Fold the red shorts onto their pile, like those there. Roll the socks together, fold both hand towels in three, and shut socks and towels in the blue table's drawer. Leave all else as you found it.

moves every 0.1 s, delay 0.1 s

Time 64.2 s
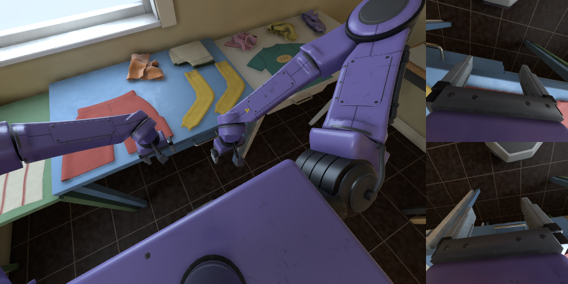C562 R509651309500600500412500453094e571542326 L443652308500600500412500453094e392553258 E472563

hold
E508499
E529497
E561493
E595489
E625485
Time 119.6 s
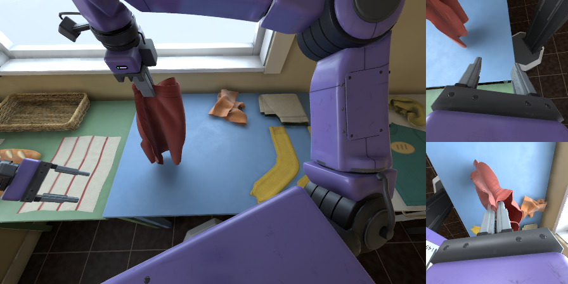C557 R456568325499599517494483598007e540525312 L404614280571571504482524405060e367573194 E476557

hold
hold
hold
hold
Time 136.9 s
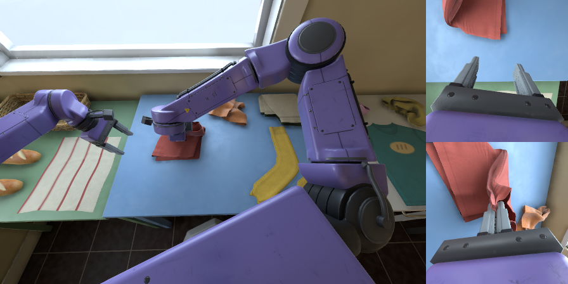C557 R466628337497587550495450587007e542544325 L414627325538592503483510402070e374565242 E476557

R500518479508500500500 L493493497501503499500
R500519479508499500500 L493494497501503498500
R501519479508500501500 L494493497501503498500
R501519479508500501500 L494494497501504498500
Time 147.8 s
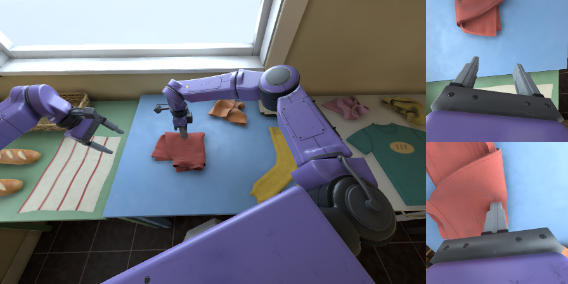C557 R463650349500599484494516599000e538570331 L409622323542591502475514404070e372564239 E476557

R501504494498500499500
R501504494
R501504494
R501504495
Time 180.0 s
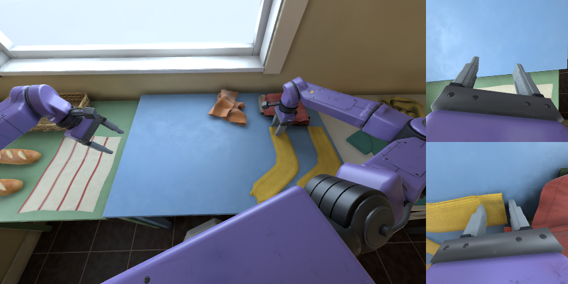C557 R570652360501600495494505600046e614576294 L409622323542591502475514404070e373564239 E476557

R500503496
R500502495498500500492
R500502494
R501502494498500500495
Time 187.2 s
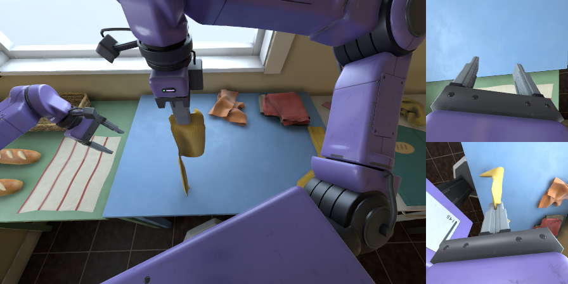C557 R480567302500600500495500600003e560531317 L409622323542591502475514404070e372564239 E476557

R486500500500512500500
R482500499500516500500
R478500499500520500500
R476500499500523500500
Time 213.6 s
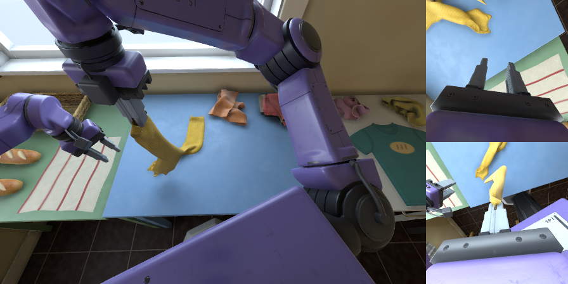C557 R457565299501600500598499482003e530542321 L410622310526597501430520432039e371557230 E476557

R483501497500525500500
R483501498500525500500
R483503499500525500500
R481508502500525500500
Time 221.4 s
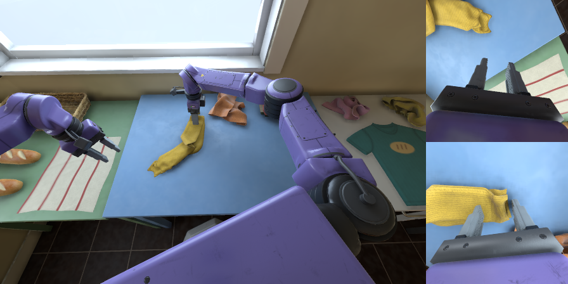C557 R475649374500600494503506600058e543579331 L410622310526597501430520432039e371557230 E476557

R500507500498500500500
R500504500
hold
hold
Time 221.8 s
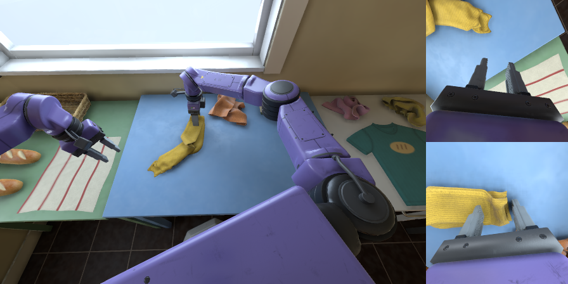C557 R475652374500600492503508600058e542580331 L410622310526597501430520432039e370557230 E476557

hold
R500502498500500499493
R500502497499500499487
R500502495
R500502495499500500490
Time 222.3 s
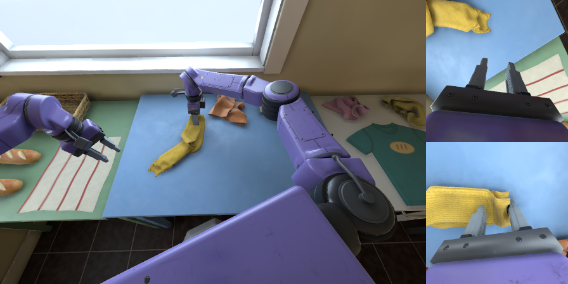C557 R475652374500600492503508600045e542580331 L410622310526597501430520432039e370557230 E476557

R500502493499500500490
R500501495499500500496
R500501495
R500501496499500500493
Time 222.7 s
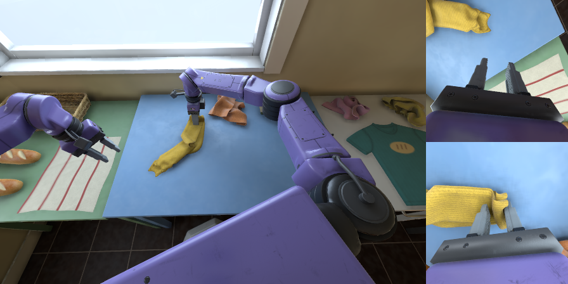C557 R475652372501600491503509600031e543580331 L410622310526597501430520432039e370557230 E476557

R501501495
R501501495499500500493
R501501495
R500501496499500500494
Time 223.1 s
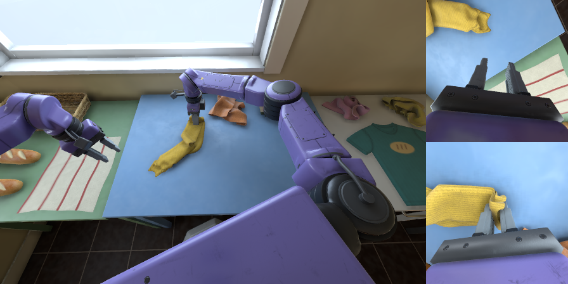C557 R475652371500600490503510599017e544580331 L410622310526597501430520432039e371557230 E476557

R500501495
R500501495499500500495
R500501495
R500502495
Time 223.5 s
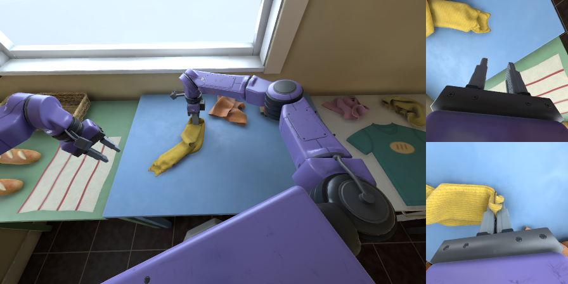C557 R475651369500599489503511599008e545580331 L410622310526597501430520432039e370557230 E476557

R500502495
R500501496
R500501497
hold
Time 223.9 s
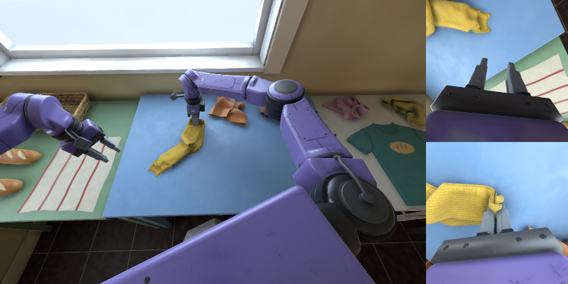C557 R475651368500599489503511599008e545580331 L410622310526597501430520432039e370557230 E476557

hold
hold
R501499499502500500500
R500497499506500500500
R500493499511500499500e514497500
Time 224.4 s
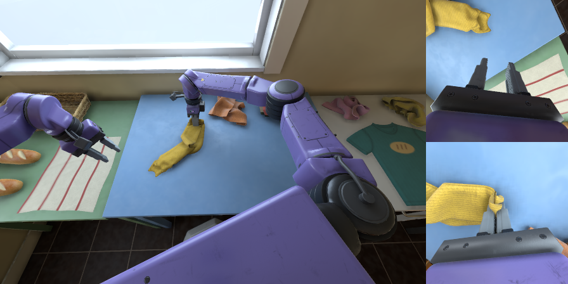C557 R475651367500599489503511599008e545580331 L410622310526597501430520432039e371557230 E476557

R500491499515501499500
R500488499519501499500
R500487499521502499500
R500489499522502499500
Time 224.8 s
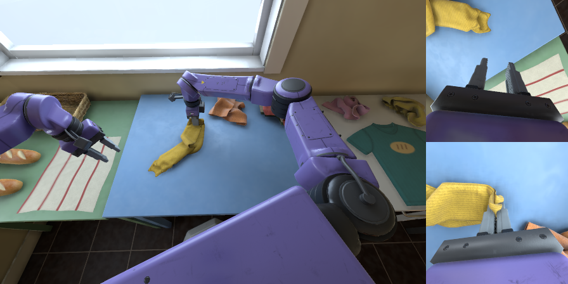C557 R475649367501600503504497600008e550578331 L410622310526597501430520432039e371557230 E476557

R499491499523502500500
R500494498523501499500
R499495497523500499500
R499497497523500499500
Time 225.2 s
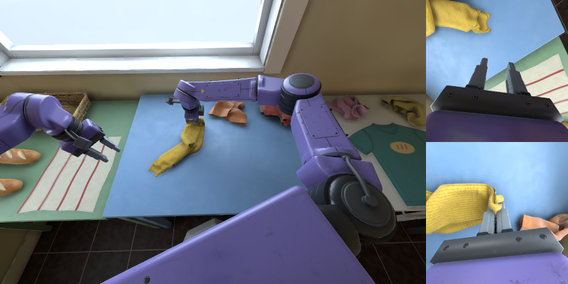C557 R475646367502596527506472596008e554575331 L410622310526596501430520432039e371557230 E476557

R499498496523500499500
R499499496523500499500
R500500496523500498500
R500501496524500498500
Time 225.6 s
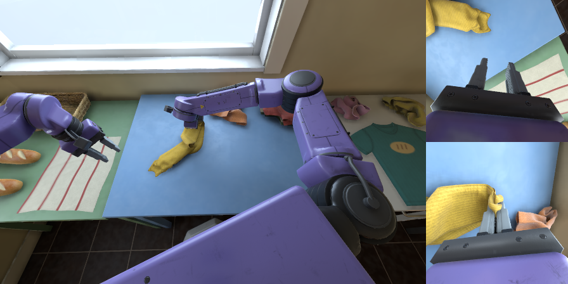C557 R475645366503584553505446584007e552572331 L410622310526597501430520432039e371557230 E476557

R500502495524500498500
R499503495522500499500
R499504495520500499500
R499504496516500499500e481503499
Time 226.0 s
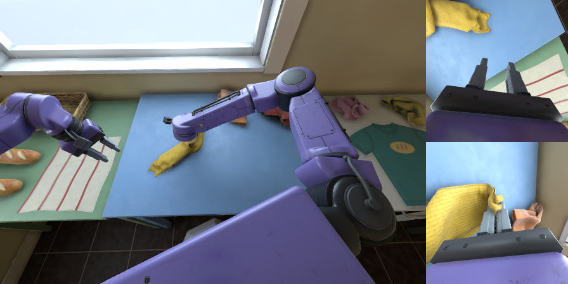C557 R475646364505568573504427568007e547571331 L410622310526597501430520432039e371557230 E476557

R500504496513500499505
R500502497
R501499497505500500508
R500497498503500500500
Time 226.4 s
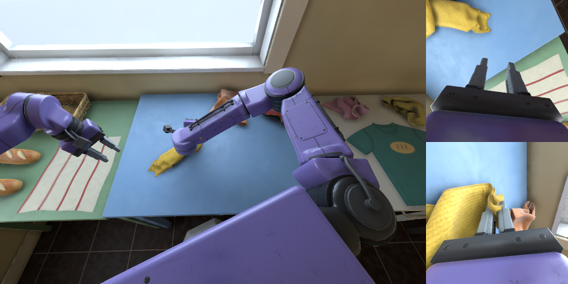C557 R475647363505558581504418558020e543572331 L410622310526597501430520432039e371556230 E476557

R500496497
R500495493
R500493488
R499489482499500500500
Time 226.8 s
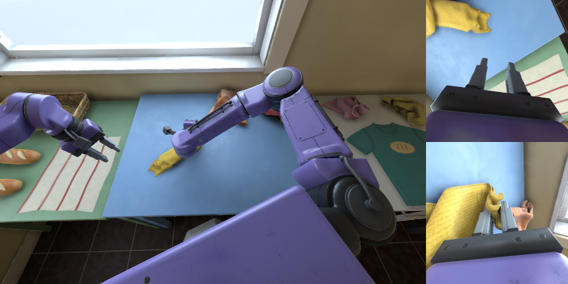C557 R475645362505556583504417556020e542570331 L410622310526597501430520432039e371556230 E476557

R499486478498500500504
R498483478
R498483480496500500507
R499485487490500500500
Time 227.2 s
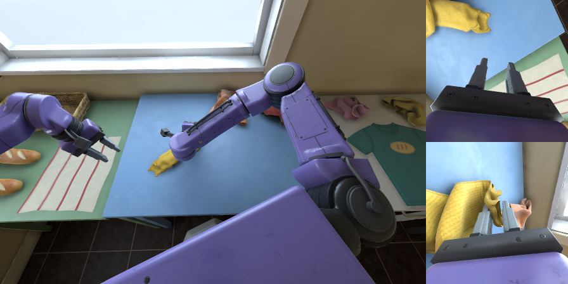C557 R474641355505557582504418557031e541567331 L410622310526597501430520432039e371556230 E476557

R500487493483500501508
R500488499478500501500
R500489502475500502507
R500490504474500502500
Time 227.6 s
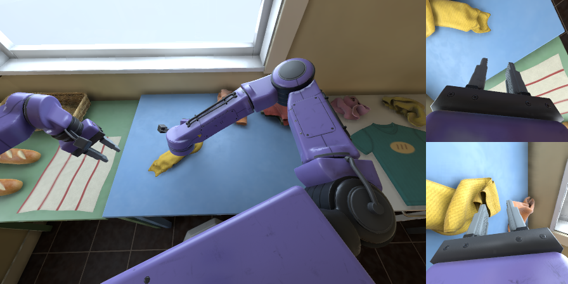C557 R474637353505571571504429571046e548566331 L410622310526596501430520432039e371556230 E476557

R500491505474500502508
R500493506474500502500
R500495506474500502507
R500499507474500502500
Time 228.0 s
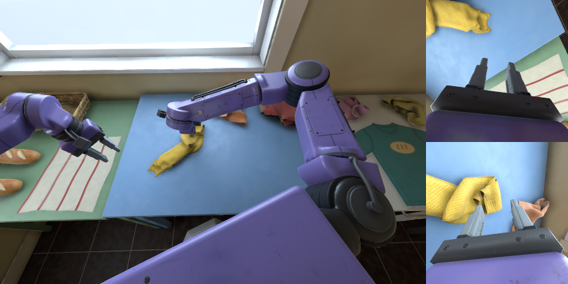C557 R474634354504588548505452588061e555567331 L410622310526597501430520432039e371556230 E476557

R500502507474500502506
R500505508475500502500
R500508509475500502505
R500510510476500502500
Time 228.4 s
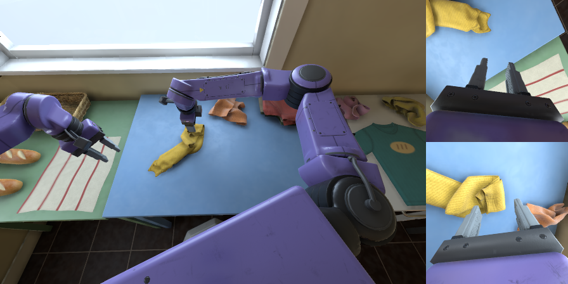C557 R474635357502598521506479598072e555570331 L410622310526597501430520432039e371556230 E476557

R500511510478500502500
R501510509482500502500
R501509507486500502500
hold
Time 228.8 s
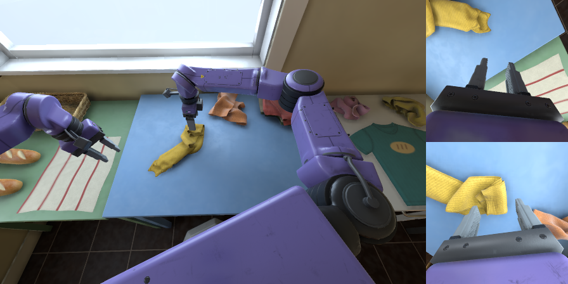C557 R474638360500600497506503600072e552574331 L410622310526597501430520432039e371556230 E476557

R500503502496500501503
hold
hold
hold
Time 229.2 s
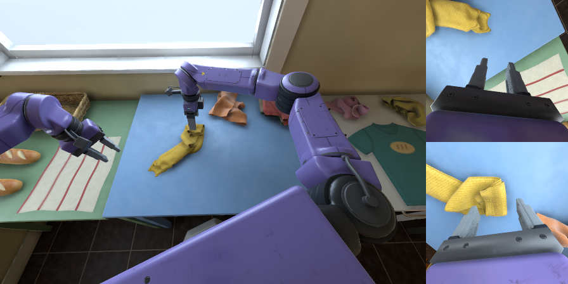C557 R474639361499600492506508599075e551574332 L410622310526597501430520432039e371556230 E476557

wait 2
R501503500499501500496
R501506500498501500490
R502511499497501500500
R502514499497501500492
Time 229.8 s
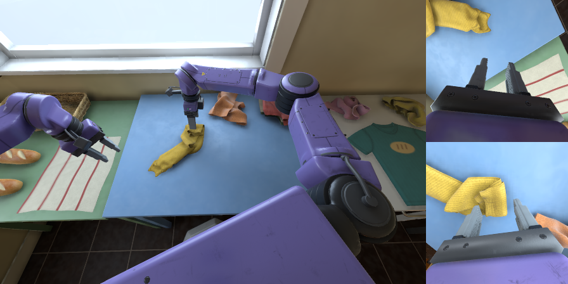C557 R475640361499600491507509599065e551575332 L410622310526597501430520432039e371556230 E476557

R502517499496501500500
R502519499496501500500e498513499
R501520499496501500500e496515499
R501519499
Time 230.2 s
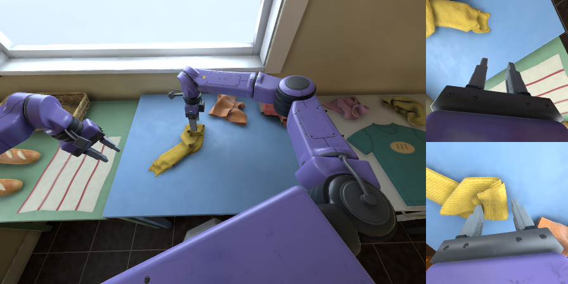C557 R475646360499599486508514599057e550579331 L410622310526597501430520432039e371556230 E476557

R500516500
R500512500
R500507500
R500504500
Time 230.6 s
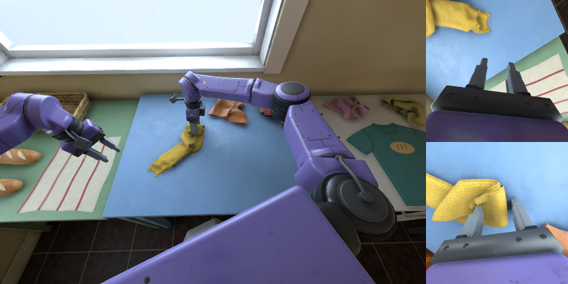C557 R475651360499599485508515598057e550581331 L410622310526597501430520432039e371557230 E476557

hold
hold
R500502499499500500493
R500502497499500500487
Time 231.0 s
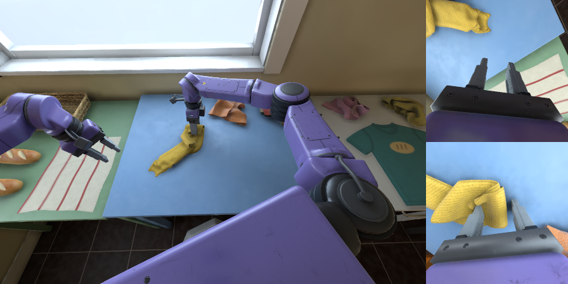C557 R475651360499599485508515599057e549582331 L410622310526597501430520432039e370557230 E476557

R500502496
R500501496499500500490
R500501496499500500490
R500501496499500500496 L500500500
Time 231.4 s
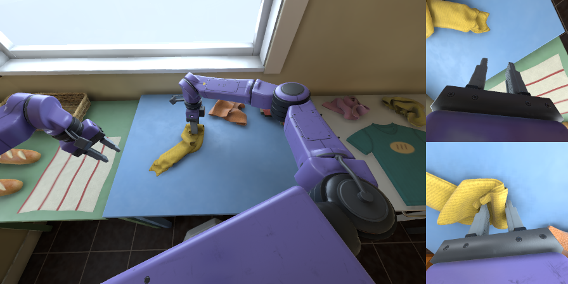C557 R475651359499599484508516598034e550582331 L410622310526597501430520432039e370557230 E476557

R500501496
R500501496500500500493
R500501496
R500501496500500500493
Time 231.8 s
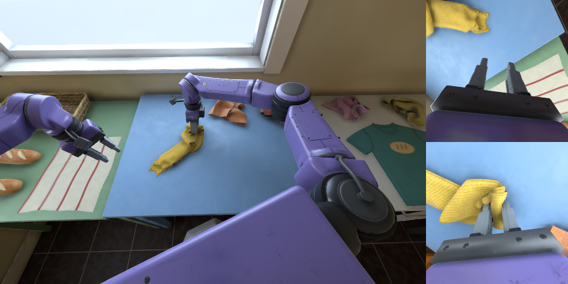C557 R475651358499599483508517598024e550582331 L410622310526597501430520432039e370557230 E476557

R500501496
R501502496499500500493
R500502496
R500502496499500500493
